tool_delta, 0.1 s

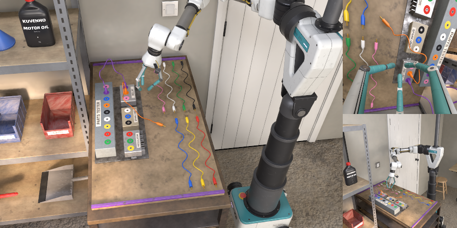R -107 1093 1300, -25 97 3, -95 -25 20, 32, tips 0 -22 199, 19 11 199, -19 11 200. Base. Camera 1229, 1 70 72, 100 -2 0

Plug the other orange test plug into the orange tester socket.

R557456507535496533491t500504500i496498500m505497499 B500500500
